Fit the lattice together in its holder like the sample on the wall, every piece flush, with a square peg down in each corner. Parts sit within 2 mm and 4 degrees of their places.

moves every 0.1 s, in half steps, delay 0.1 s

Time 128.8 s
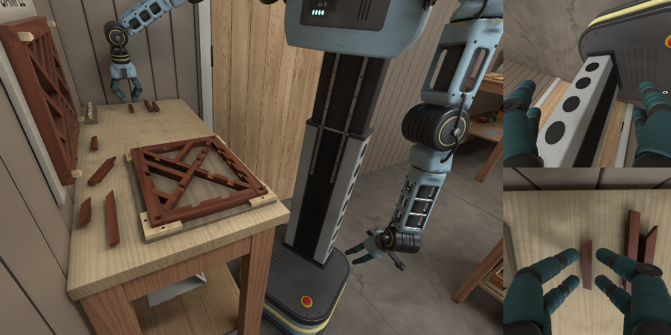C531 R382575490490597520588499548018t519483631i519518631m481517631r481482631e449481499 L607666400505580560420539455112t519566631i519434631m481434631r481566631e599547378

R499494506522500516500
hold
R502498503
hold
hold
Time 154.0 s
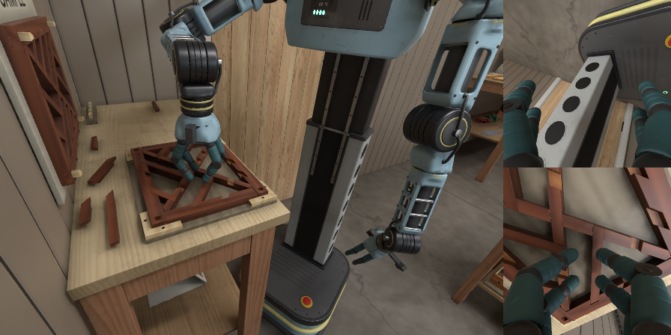C531 R472574367499600502600502491019t519483631i519518631m481518631r481482631e453514438 L607666399505580560420539455112t519566631i519434631m481434631r481566631e600547378

R425488646511482504500
R423494650512482503500e462450628
R423496650512482503500
R426496650515482503500
R426494650515482503500
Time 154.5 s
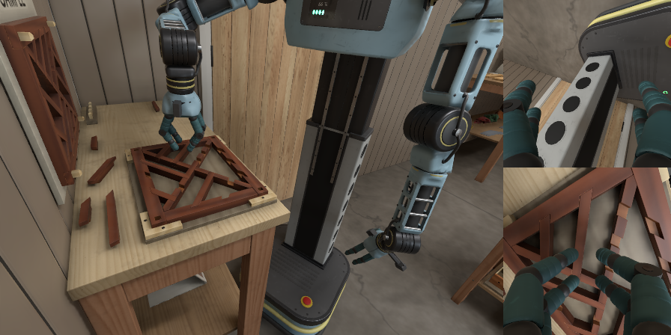C531 R457572396495600508600505504019t519483631i519518631m481518631r481482631e444506463 L607666400505580560420539455112t519566631i519434631m481434631r481566631e600547379

R426494650514480502500
R423496650512480503500
R423496650512482503500
R425496649512482503500
R427494647514482502500
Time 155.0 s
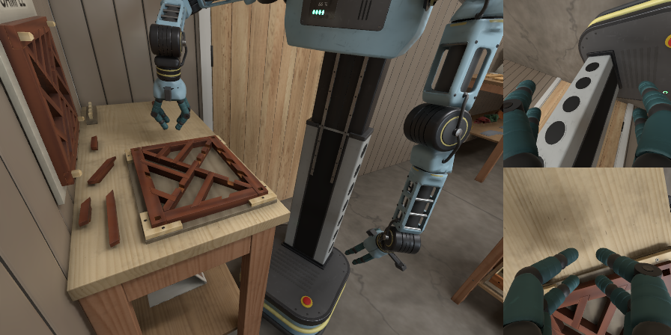C531 R441571427491598515598506518019t519483631i519518631m481518631r481482631e445491488 L607666400505580560420539455112t519566631i519434631m481434631r481566631e600547379

R425494649514482502500
R425494649514482502500
R425496649512482503500
R427496647512482503500e540442545
R427494647512482503500 Le490500497
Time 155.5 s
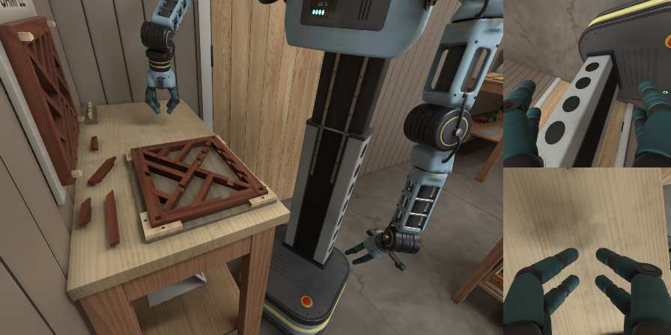C531 R423571461487596523595505532019t519483631i519518631m481518631r481482631e454472505 L607666400505580560420539455112t519566631i519434631m481434631r481566631e601547379

R428494646514482502500
R427496647514482502500
R427502644514482502500
R431508636514484502500
R445518613511486501500
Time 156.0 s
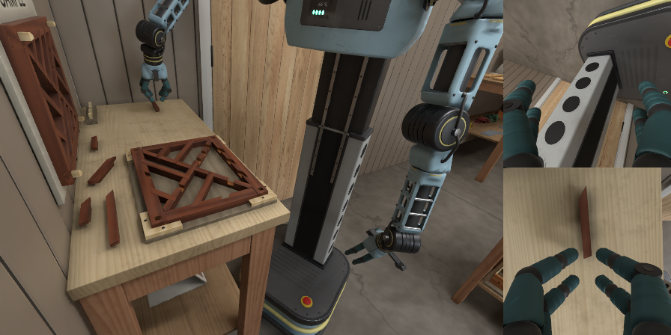C531 R409571488484594529590502543019t519483631i519518631m481518631r481482631e459466509 L607666400505580560420539455112t519566631i519434631m481434631r481566631e599547378

R461524580508490501500
R480520546506494501500
hold
R499502506
hold
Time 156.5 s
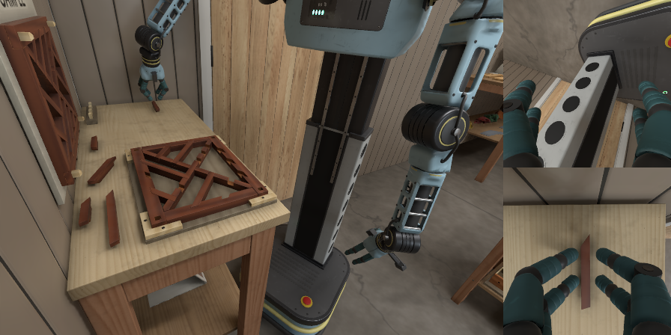C531 R402575502482593533588500548019t519483631i519518631m481518631r481482631e458467508 L607666400505580560420539455112t519566631i519434631m481434631r481566631e599547378

hold
hold
hold
R503498498
R504498495
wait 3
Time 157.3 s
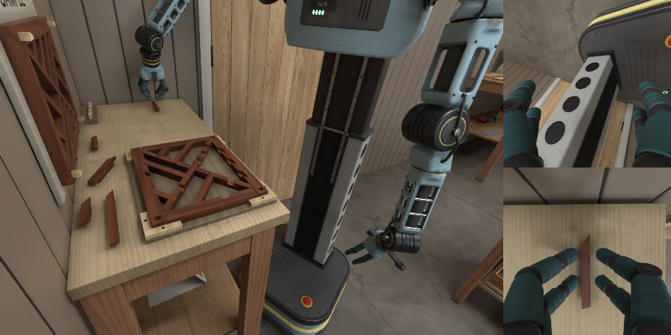C531 R403575501482593533588500548019t519483631i519518631m481518631r481482631e458467508 L607666400505580560420539455112t519566631i519434631m481434631r481566631e599547378

hold
R502512499
R500524500
R500534500
R500532500
R502526499
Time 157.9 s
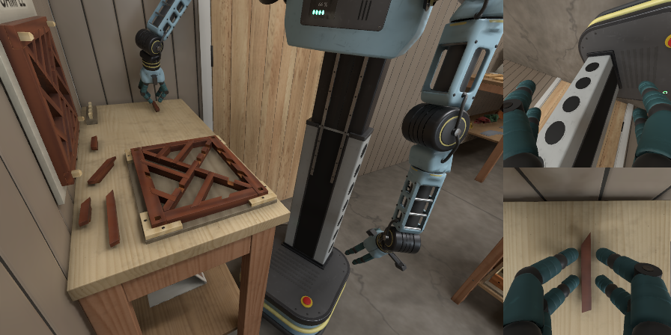C531 R402578501482593533588500548019t519483631i519518631m481518631r481482631e457469507 L607666400505580560420539455112t519566631i519434631m481434631r481566631e599547378

R503518500t500506500i500495500m500496500r500505500
R504512499
R503506500t500506500i500495500r500505500
Rt500506500i500495500m500496501r500506500
Rt500506500i500495500m500501500r500501500
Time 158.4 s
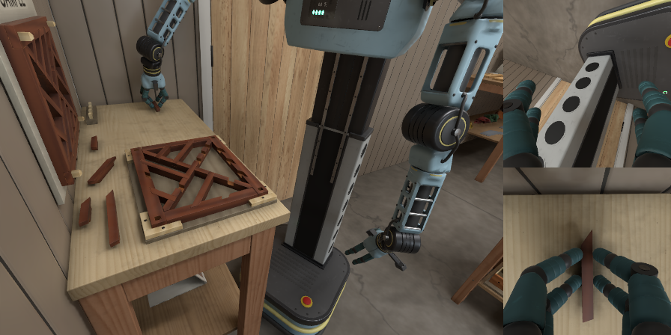C531 R402582501482593533588500548009t519488631i519514631m481515631r481486631e455472506 L607666400505580560420539455112t519566631i519434631m481434631r481566631e599547378

Rt500506500i500495500m500501500
Ri500495500
Ri500495500
R502498499t500502499i500497499m500496499r500505499
R502490499t500506497i500492496m500491497r500510496
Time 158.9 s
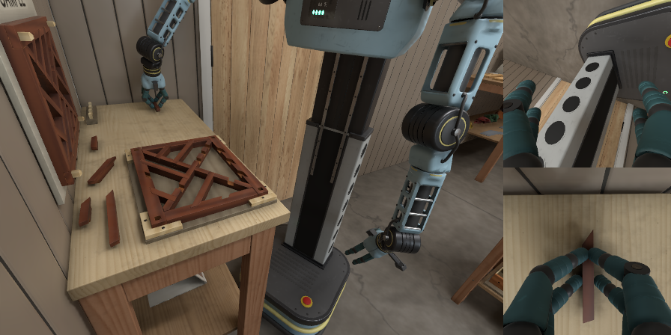C531 R402582501482593533588500548000t519494632i519508632m481516631r481487632e455472506 L607666400505580560420539455112t519566631i519434631m481434631r481566631e599547378

R502482499t500504498i500496497m500494498r500507498
R503470500
R503464500r500505498
R503464500
R503468500
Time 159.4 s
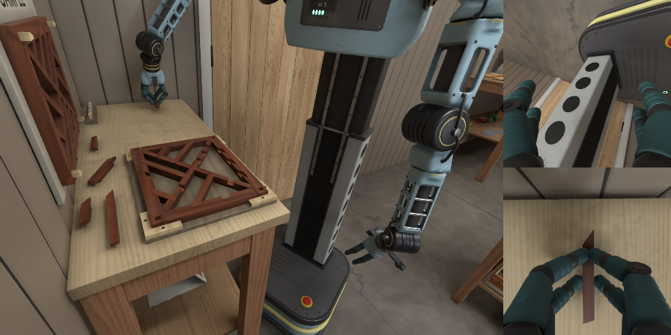C531 R402578501482593533588500548000t519495631i519508631m481515631r481488631e456470507 L607666400505580560420539455112t519566631i519434631m481434631r481566631e599547378

R502478499
hold
Rt500506497i500490496m500489496r500511496
Rt500510494i500485492m500484493r500517492
Rt500510495m500483493
Rm500484493
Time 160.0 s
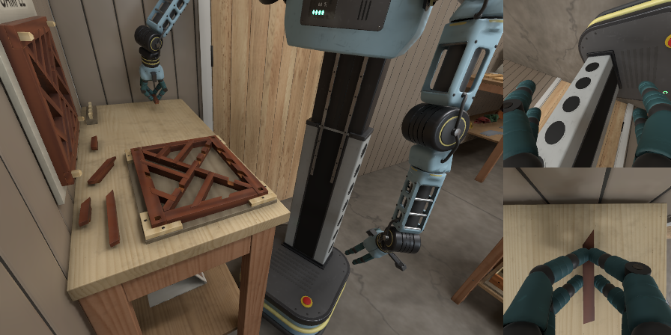C531 R402574501482593533588500548000t519496630i519507630m481514631r481489631e458467508 L607666400505580560420539455112t519566631i519434631m481434631r481566631e599547378

R507492490500498500500i500485493
R512482473500496500500
R523474442501492502500
R536472406501486502500e504500505
R548478375501482502500
R553486356500480500500t500503498i500494497m500493497r500507497
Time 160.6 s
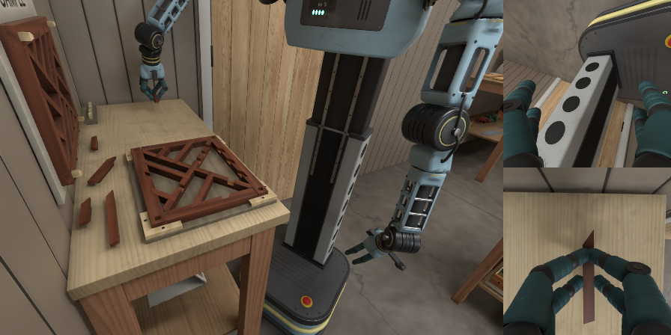C531 R405571493480593532586500552000t519496630i519507630m481514631r481489631e458466508 L607666400505580560420539455112t519566631i519434631m481434631r481566631e599547378

R555494349500480500500t500501500i500498499m500496499r500504499
R557498345500480500500
R557498345498478501500t500501499r500505498
R557498345498478501500
R559498346498478501500
